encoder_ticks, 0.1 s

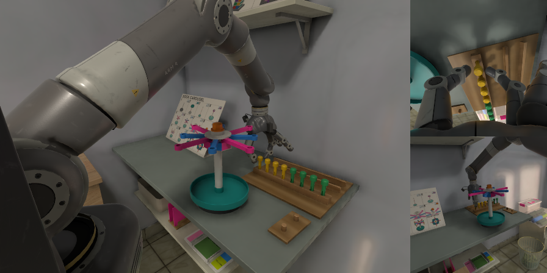R joints 49 52 10 70 -30 66 19, 564 -484 86, 2 -6 -100, 29 -96 6, 31, tips 0 -29 176, 30 125 157, 0 26 178, -30 124 157. Torso joints 696. Base. Camera -177 -198 444, 94 -9 -33, -11 -99 -4
2605,2639,2164,2841,1707,2799,2262,31,0,-29,176,30,125,157,0,26,178,-30,124,157,696,0,0,2048

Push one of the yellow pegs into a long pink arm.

2605,2639,2164,2841,1707,2799,2262,23,0,-25,176,30,124,158,0,21,178,-30,124,157,696,0,0,2048
